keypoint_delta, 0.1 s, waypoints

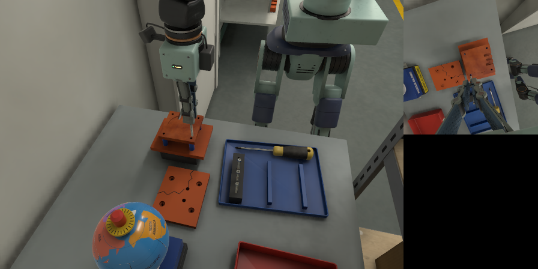R -40 410 427, -1 100 -1, 25 1 97, 8. Base. Camera 589, -2 75 66, 100 3 0

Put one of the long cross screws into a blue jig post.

R499505500501500507498499492 B500500500
